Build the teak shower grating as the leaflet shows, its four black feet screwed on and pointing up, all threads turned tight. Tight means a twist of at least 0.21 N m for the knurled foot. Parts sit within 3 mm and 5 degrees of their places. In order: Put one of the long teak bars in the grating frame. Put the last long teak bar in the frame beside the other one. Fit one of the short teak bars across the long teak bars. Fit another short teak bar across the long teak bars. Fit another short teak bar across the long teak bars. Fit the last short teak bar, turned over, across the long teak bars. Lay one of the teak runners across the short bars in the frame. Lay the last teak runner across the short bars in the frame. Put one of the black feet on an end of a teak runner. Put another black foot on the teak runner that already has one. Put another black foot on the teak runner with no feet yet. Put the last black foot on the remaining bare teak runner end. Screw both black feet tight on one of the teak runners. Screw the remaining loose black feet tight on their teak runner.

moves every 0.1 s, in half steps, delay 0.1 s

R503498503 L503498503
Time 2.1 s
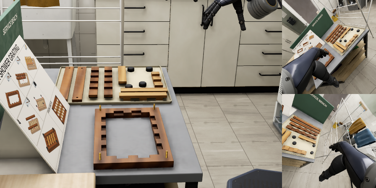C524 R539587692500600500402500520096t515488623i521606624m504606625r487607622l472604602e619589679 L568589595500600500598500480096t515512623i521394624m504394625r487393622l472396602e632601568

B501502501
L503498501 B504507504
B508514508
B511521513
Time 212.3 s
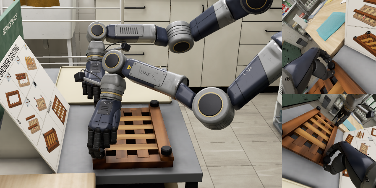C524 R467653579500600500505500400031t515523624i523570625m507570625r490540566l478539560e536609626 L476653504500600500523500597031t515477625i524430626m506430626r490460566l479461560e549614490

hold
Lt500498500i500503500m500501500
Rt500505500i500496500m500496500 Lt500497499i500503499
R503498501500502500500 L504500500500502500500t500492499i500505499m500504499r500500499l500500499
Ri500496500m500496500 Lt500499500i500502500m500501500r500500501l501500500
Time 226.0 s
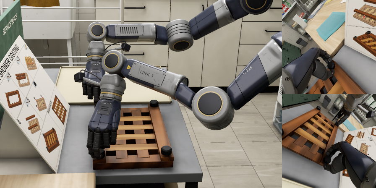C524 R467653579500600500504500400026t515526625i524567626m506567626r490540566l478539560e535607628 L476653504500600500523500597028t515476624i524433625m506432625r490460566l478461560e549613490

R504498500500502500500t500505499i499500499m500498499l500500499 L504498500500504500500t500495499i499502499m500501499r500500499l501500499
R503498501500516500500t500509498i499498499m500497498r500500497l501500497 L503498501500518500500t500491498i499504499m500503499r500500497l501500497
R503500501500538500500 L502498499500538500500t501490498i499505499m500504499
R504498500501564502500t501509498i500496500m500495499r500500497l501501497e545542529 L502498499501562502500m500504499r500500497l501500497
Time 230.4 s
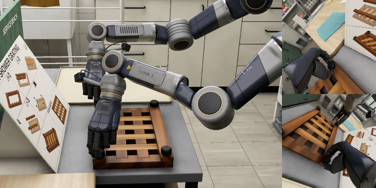C524 R468653579500600500504500400025t515527625i524567625m506567626r490540566l479539560e536607629 L476653504500600500523500597025t515474624i524434626m507433625r490460566l479461559e548613489

R502498499501504502500t500505499i499500500m500499499r500500499l500500499 L504498500500504500500t500496499i500502499m500501499
R502500499501520502500t501510497i499497499m500497498r500500497l500500497 L503500501500520500500t501491498i499504498m500503498r500500497l500500497
R504500500500542500500t501511497m500496498l501500497 L502500499500544500500t501493499m500503499l501500497e519512464
R504498498500570500500t501511497i500495499m500495499r500500497 L502498499500568500500t500494499i499505499m500503499r500500497
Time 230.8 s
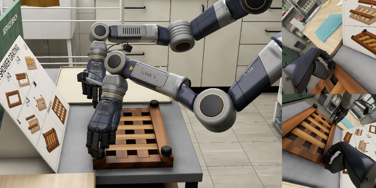C524 R467654580500600500488500401023t515528624i523567625m506566625r490540564l479539557e539611631 L476654504500600500539500592024t515473624i523434625m506433625r490460564l479461557e551614485

R504498498500590500500t501509498i500496499r500500497l501501498e557550526 L504498498500586500500r500500497l501499498
R504498498500600500500t501510498i500495499l501500498 L504500498500596500500l500500498
R503498497500604500500i499495499r500500497l500500498 L502500499502600499500t500493498i500505499r500500497l500500498e556514433
R503498497500604500500t502511497m500494498l500500498 L502500499502600499500t500492498i500506499m500504499r500500497l500500498
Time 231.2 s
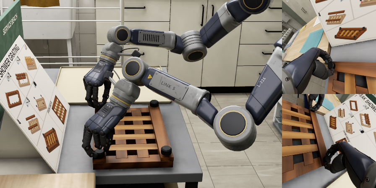C524 R468654579500600501425501434023t514528624i524566625m506566625r490540561l479540555e551622634 L476653504501600500589500545024t515473624i523434625m506433625r490460560l479460555e562619471

R501498497500602500500t503511497i499496499r500501497l500500498 L502500499501598502500t500491498l500499498e539494444
R502498499500602500500 L502500499501596502500m500505499r500499498l500499498
R502498499500600500500r500501498l500501498 L504498500500596500500l500499498
R502498499500598500500 L503500501500594500500t501490498r500499498
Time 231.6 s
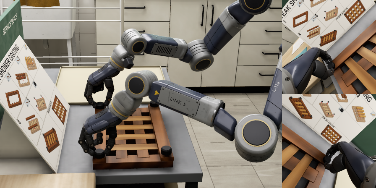C524 R468654579500600499400500504023t515528624i524566625m506566625r490541558l478540553e553627626 L476653504500600499597500474023t515472624i524434626m506434625r490459558l478459552e569616460

R502498499502596499500 L503500501502590499500i499506498l500499499
R500498500502596499500r500501499l500501499e449470437 L503498501502590499500
R500498500502598499500 L503498501500594500500t499490497r499498499
R503498501502590499500t501506499i500498500m500497499 L503498501501588502500t500495498i499503499m500502499r500499500
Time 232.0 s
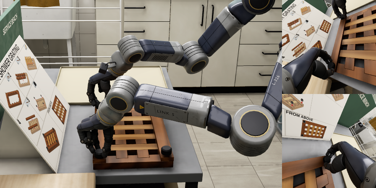C524 R467654579500600499428500569023t515528624i524566625m506566625r490541556l478542551e544622612 L476654503500600499558499419023t516472624i524434625m506434625r490458556l478458551e562608459

R503496501502574499500t500501500i500499500m500500501r500499501l500499501 L503498503501572502500t500499500i500501500m500501500r500501500
R503496503502550499500t500499500i500502500m500502500 L503498503500550500500t500501500i500499500m500498500
R505498502501522497500t501498500i500503500m500503500 L503498503500524500500t499502500i500498500m500497500
R505498502499492498500t501497500i500504500m500504500 L503496503500494500500t499503500i500496500m500496500
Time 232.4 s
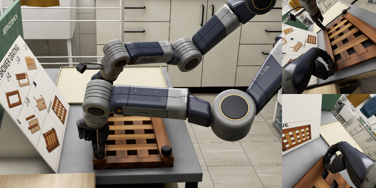C524 R467654579500600500459500591027t514526624i524568625m506568626r490540557l478541552e539617603 L476654503500600500524500403027t516475624i524432625m506432625r490459556l478458551e554603463

R503498501500462500500t501495500i500504500m500505500r500500502l501500501 L503498503500462500500t499504500i500495500m500496500r500500502l500501501e527516482
R503500501500438500500t500496500 L504500500500440500500m500497500r500500506l501503503
R503500501500422500500r500501504l501499505e533528562 L504498500500426500500m500498500r500500504l501502505
R503500501500414500500r500500504 L503498501498420501500r500500503l500501503
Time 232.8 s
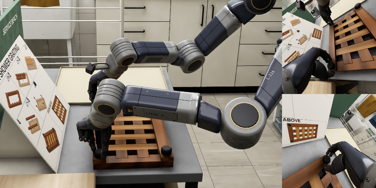C524 R468653579500600500425500566036t515522624i524572625m506572626r490541560l479540554e545622613 L476654503501600500560500420035t516478624i524428625m506428625r490460561l479461554e562609458

R503500501500412500500 L501498502498418501500r500500502l500500502
R503500501500412500500r500500502l500500502 L502498504501416502500l500500502
R501498502500414500500r500500502l500500502e526508552 L502498504501416502500r500500502
R501498502498414501500r500500502 L501498502500416500500r500500502l500500502
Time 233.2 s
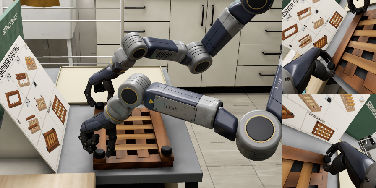C524 R468654579500600501400500506036t515521624i524572625m506573626r490541564l479539558e553626625 L476653504500600500595500470035t516478624i524428625m506428625r490460563l478461557e569615459

R501498502498412501500r500500502 L500500500500416500500r500500502
R503500501500412500500l500500501 L500500500500416500500r500500502l501500502e474510537
R502500504500414500500 L502500499500416500500
R501500502499414498500 L502498499499416498500
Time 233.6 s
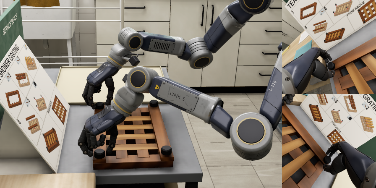C524 R468654579500600501417500444036t515521624i524572625m506573626r490541566l478539560e553624633 L476653504500600500595500532035t515478624i524428625m506428625r490460565l479461559e565618467

R501498502499412498500 L503500501499418498500
R502498499500416500500t500502500m500499500 L503500501497422499500t500499500i500501500e449484554
R502498499500424500500t501507499i499497500m500497499r500500499l501500499 L502500499498428501500t500494499i499503499m500502499r500500499l500500499
R502496499498444501500t500502500i500499500m500499500r500500501l501500500 L502498499500446500500t500499500i500501500m500501500r499500500l500500501
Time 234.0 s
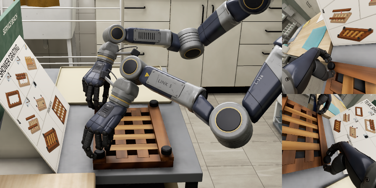C524 R467654579500600501465501406033t515524624i524572625m506571625r490541565l479539559e544615634 L476653504500600500561500579033t516477624i524429625m506428625r490460566l479461559e555616478

R504496498498472501500t500505499i500497500m500497499r500500499l500500499 L504498500500474500500t500496500i500502500m500502500r500500499l500500499
Rt500498500i500499500m500499500r500500501l500500501 Lt499501501m500501501r500500501l500500501
L504498498t500498500m500501500l501500500
Lt500502500l500500501
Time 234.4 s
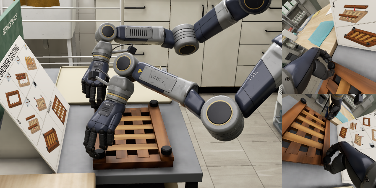C524 R468653579500600500477500403030t515524624i524569625m506570625r490540566l479539560e541613633 L476653504499600500552501585030t515475624i524431625m506430625r490460566l479461559e553615481

Rt500506500i500493500m500493500 Lt500493500i500507500m500507500
Rt500503500i500498500m500499500l500500499 Lt500498500i500502500m500501500
Rt501514497i499493498m500494498r500500498l500500498 Lt501485496i499506498m500506498r500500498l500500498
R503498501t503527491i498488496m499488495r500500497l500500497 Lt503472490i498512496m499512495r500500497
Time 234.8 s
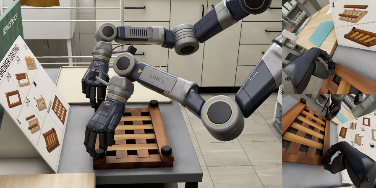C524 R468653579500600500477500403024t515527624i523566625m506567625r490540566l479539559e541613633 L476653504500600500552500585024t515472624i524433625m506433625r490460566l479461559e553615481

Rt503533486i498485495m499484493 Lt504462482i498518493m499517492r500500497l501500497
Rt502524491i499489496m499488495r500500497l501501497 Lt504464483i498518494r500500497l501499497
Rt502525491i499487496m500486495r500500497 Lt503464483i497519493m500518492r500500497
Rl501501498 Lr500500497l500500498
